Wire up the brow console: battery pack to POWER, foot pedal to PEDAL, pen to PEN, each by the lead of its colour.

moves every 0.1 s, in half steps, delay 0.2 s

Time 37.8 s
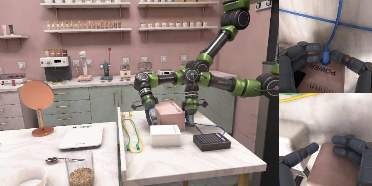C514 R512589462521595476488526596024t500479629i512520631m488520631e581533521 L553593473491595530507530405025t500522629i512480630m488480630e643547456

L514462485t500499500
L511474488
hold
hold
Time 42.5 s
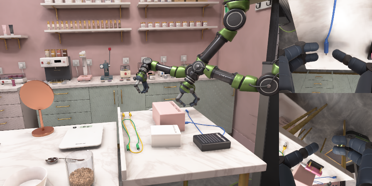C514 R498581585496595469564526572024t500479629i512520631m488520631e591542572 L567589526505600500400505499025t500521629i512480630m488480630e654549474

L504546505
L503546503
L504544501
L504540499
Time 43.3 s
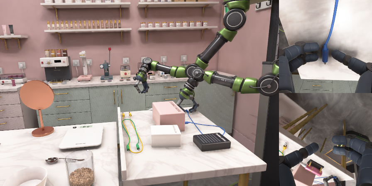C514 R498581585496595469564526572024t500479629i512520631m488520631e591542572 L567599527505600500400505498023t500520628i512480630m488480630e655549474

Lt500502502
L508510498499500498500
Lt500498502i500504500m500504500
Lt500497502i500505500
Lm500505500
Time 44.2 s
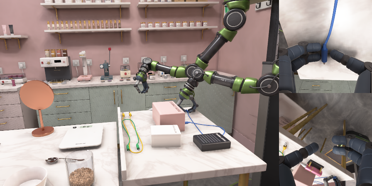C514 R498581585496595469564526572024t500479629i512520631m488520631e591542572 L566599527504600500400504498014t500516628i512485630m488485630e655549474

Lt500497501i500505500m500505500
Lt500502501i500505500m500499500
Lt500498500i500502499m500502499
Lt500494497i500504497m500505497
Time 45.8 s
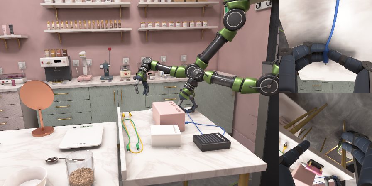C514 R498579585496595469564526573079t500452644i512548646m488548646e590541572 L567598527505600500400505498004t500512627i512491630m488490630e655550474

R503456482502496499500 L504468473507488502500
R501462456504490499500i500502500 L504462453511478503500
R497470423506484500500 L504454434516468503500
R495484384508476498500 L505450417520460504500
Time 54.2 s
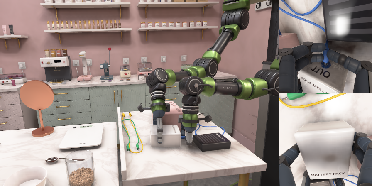C514 R516589437500600500501500600084t500450645i512550646m488550647e587530503 L544595438500589546494546411003t500511627i512492630m488491630e633540438

R510502499t500534495i500472497 L491500499
R514502498 L485500499t500495498
R516502499t500533495m500472497 L483498499
R520502498t500532495i500473497m500473497 L479498498t500494498i500506497m500507497
R523504499i500474498 L477496499t500494497i500507496m500507496
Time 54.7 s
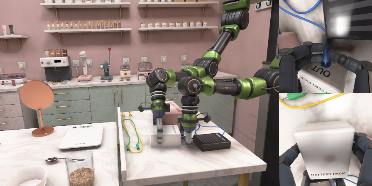C514 R515589437499600500501500600084t500450645i512550646m488550646e587530503 L543595438501589546494546411003t500511627i512491630m488491630e631538438

R525504498m500474498
Lt500494497i500510494m500509496
Lt500493496i500513491m500510495
R521506500
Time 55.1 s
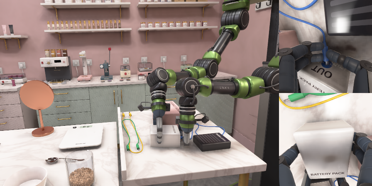C514 R516589437499600500502500600084t500448645i512549647m488548647e588531504 L542596439502589546494546411004t500509626i512486635m488490631e630537438

R513504500 L498490492
R504504501 L504492492t500492495i500515489m500511493
R503502501 L504492492
Lt500491494i500516489
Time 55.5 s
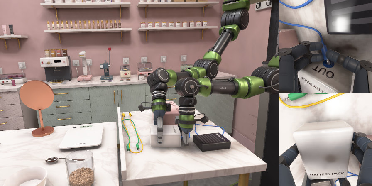C514 R516589437499600500503500600084t500448645i512549647m488548647e587531504 L542596439501589546494546411004t500509627i512487635m488490631e631538438

hold
Lt500490493m500512492
hold
Lt500488493i500516490m500513492
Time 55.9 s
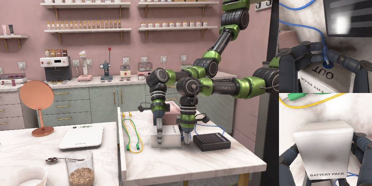C514 R515589437500600500503500600084t500448645i512549647m488548647e587530503 L542595439501589546494546411003t500509627i512488634m488490631e631538438

Lt500491495i500512493m500511494
Lt500497498i500504498m500504498
Lt500501500i500499500m500499500
Lt500503500i500498500m500498500
Lt500504500i500497499m500497499
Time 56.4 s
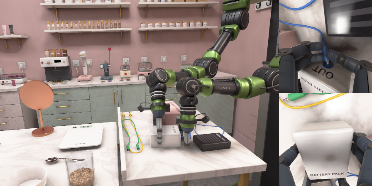C514 R515589437500600500502500600084t500448645i512549647m488548647e587530503 L542595439501589546494546411004t500509627i512487635m488490632e631538438

Lt500505500i500497498m500496499
Lt500505501i500497496m500494498
Lt500504502i500500495
Lt500503502i500503495m500498500
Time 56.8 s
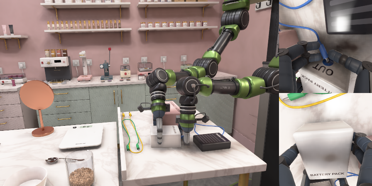C514 R516589437500600500502500600084t500448645i512549647m488548647e587530503 L542595438501589546493546411016t500515627i512479634m488485631e631538438

Li500505495
Li500506495m500501500
L505502496501498508500i500507496
L507504496500498515500i500507496
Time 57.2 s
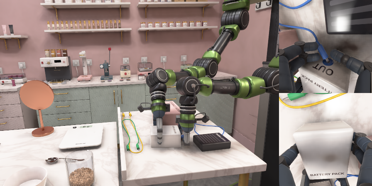C514 R515589437500600500502500600084t500448645i512549647m488548647e587530503 L542595438500589546493546411020t500517629i512479631m488483631e631538438

L510506493500496521500i500508497
L511506494500496521500i500508497
L509504495501496516500
hold
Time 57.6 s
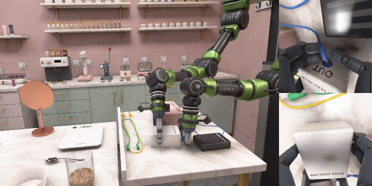C514 R515589437500600500502500600084t500448645i512549647m488548647e587530503 L543596438491589545490545411018t500517629i512483630m488483631e636542439

Li500505498
hold
R504500501 Li500503499
hold
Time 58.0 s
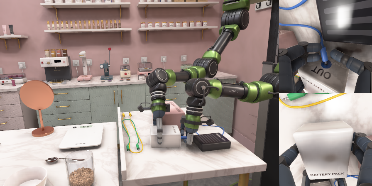C514 R515589437500600500502500600084t500448645i512549647m488548647e587530503 L543596438488588546490545411016t500517629i512485629m488483631e639544439

L503498497500498500500i500502500
L508496498500486494500i500501500
L512496498500474487500
L510496499500474487500
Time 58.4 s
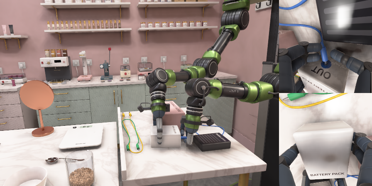C514 R515589437500600500502500600084t500448645i512549647m488548647e587530503 L543596438488588545492545411016t500517629i512485630m488483631e639544439

Li500500501
Li500499500
Li500499500
Li500499500
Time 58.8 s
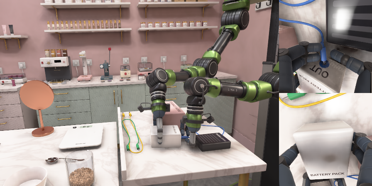C514 R516589437500600500501500600084t500448645i512549647m488548647e587530503 L544595438488589544504545411016t500517629i512485630m488483631e638543439

Li500499500
hold
Li500499501
L504500501
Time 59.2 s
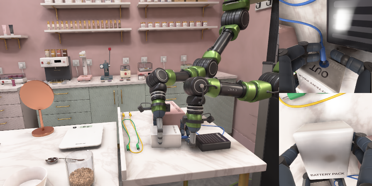C514 R516589437500600500501500600084t500448645i512549647m488549647e587530503 L544595438488589544504545411017t500517629i512484630m488483631e638543439

hold
hold
hold
Lt500496500i500505500m500504500
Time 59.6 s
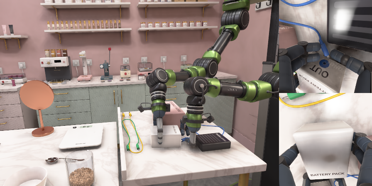C514 R516589437500600500501500600084t500448645i512549647m488549647e587530503 L544595438488589544504545411017t500517629i512483631m488483631e638543439

Lm500505500
Lt500495500i500505500m500505500
Lt500495501i500506500m500505500
Lt500495501i500505500m500505500
Lt500495500i500506500m500505500
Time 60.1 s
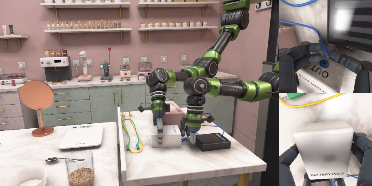C514 R516589437500600500501500600084t500448645i512549647m488549647e587530503 L544595438488589544504545411006t500512629i512489631m488488631e638543439

Lt500495500i500505500m500505500
Lt500498499i500502499m500501499
Lt500493496i500505497m500505497
Lt500488491i500509494m500509494
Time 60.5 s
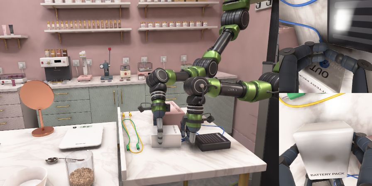C514 R516589437500600500501500600084t500448645i512549647m488549647e587530503 L544595438488589544504545411000t500507630i512495631m488494631e638543439

Lt500486489i500512493m500512494
Lt500491494i500508496m500507497
Lt500496498i500504498m500503499
Lt500501501i500500501m500499501
Lt500503502i500498501m500498502
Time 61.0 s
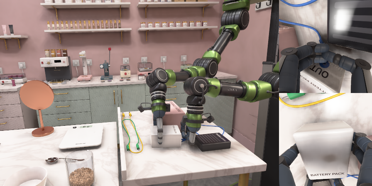C514 R516589437500600500501500600084t500448645i512549647m488549647e587530503 L544595438488589544504545411000t500504628i512497630m488496630e638543439

Lt500502501
Lm500499500
hold
Li500501500
Rt500522499i500484499m500484499 Li500501500
Rt500505500i500496500m500496500 Lt500505501i500495501m500495501
Rt500499500i500501500m500501500 Lt500513501i500487500m500489501
Rt500498500i500502500m500502500 Lt500516501i500484500m500486501
Rt500497500i500504500m500503500 Lm500489500
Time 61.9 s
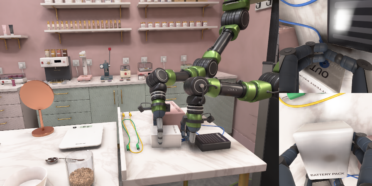C514 R516589437500600500501500600087t500446644i512550646m488550646e587530503 L544595438488589544504545411002t500510629i512492631m488491630e638543439

Rt500496500i500505500m500506500 L502500499t500506500i500494500
Rt500488500i500513500m500513500
Rt500491501
L504500499
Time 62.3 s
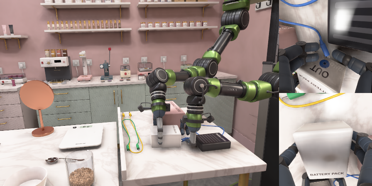C514 R516589437500600500501500600099t500440645i512556647m488556647e587530503 L544595438488589544504545411024t500521629i512480631m488480631e638543439

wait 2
Rt500501500
L504496499
L504482499
R502494499 L502466499
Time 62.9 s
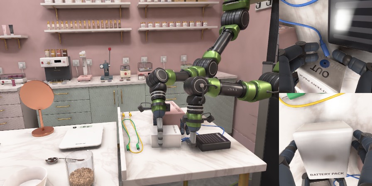C514 R516589437500600500501500600112t500435645i512564647m488563647e587530503 L544595438488589544504545411024t500521629i512480631m488480631e638543439

R502474499 L502458499
R502454499 L502460499
R501440497 L504474499
R503442497
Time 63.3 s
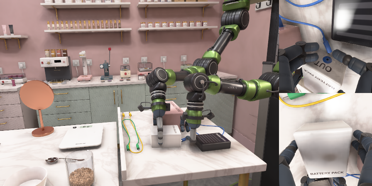C514 R516587437500600500501500600111t500435645i512564647m488563647e587530503 L544590438488589544504545411024t500521629i512480631m488480631e637543439

R503458497
hold
R502492499
hold
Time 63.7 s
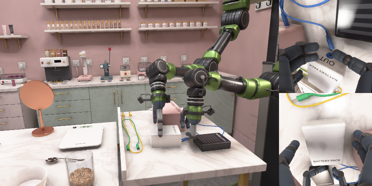C514 R516579437500600500501500600112t500435645i512564647m488564647e587530503 L544587438488589544504545411024t500521629i512480631m488480631e637543439

hold
hold
R492486513504502499500t500506500i500494500m500494500 L502500499496498499500
R479470532507504496500t500512500i500488500m500488500 L503498501493496498500
R462448565511508494500t500512500i500488500m500488500 L504498505486496496500
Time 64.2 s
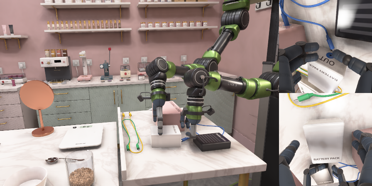C514 R516578437500600500501500600111t500435645i512564647m488563647e586529503 L544587438488589544504545411024t500521629i512480631m488480631e637543439

R452438593513514494500t500512500i500488500m500488500 L504498507484494495500
R450440621508520498500t500512497i500488497m500488497 L503498510479494492500
R457450642503526501500t500512493i500488493m500488493 L504498511474492491500
R469468661497530503500t500513487i500487487m500487486 L504500511472490490500
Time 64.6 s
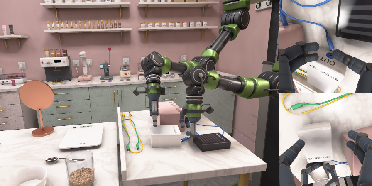C514 R508569450503600505507494600078t500452645i512547646m488547646e582528507 L544587439489593536508537407024t500521629i512480631m488480631e636542441

R477482673495534506500t500512487i500488487m500488487 L503502510469490489500
R484496679495534506500t500511491i500489491m500489491 L502504508471490488500
R488504680495534506500t500511496i500489496m500489497 L500506506474492490500
R490510671497532503500t500509498i500490499m500494499 L501508504476492491500
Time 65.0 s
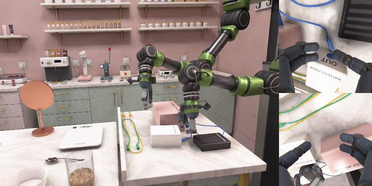C514 R504565473502600503522497597048t500467632i512532633m488532632e584537521 L544587440493597522514523404024t500521629i512480631m488480631e634541445

R492510658497528503500i500495500m500495500 L501508502479494492500
R495510628498522501500t500501500i500499500m500499500 L503508501484496495500
R497508595500518500500t500505498i500497499m500495499 L504506501488496495500
R499506557t500502500i500498500m500497500 L504504499
